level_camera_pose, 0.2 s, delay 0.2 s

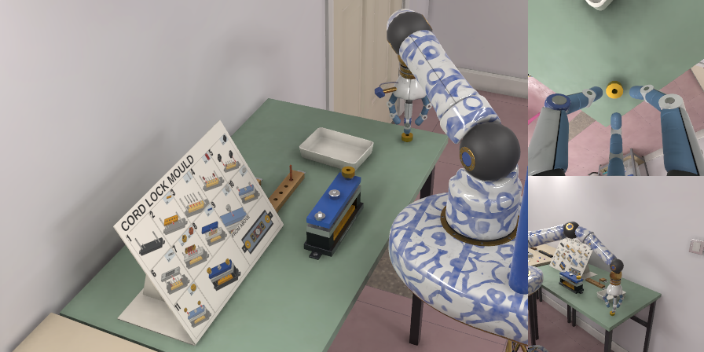R 331 1155 1868, 0 100 0, 19 0 98, 46, tips 0 -31 146, 27 15 147, -27 16 146. Base. Camera 1209, -3 57 82, 100 5 0
R583789717500600500519500598046t500500500i500500500m500500500 B500500500

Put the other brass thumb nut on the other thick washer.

R582795716500600500519500598046i500501499
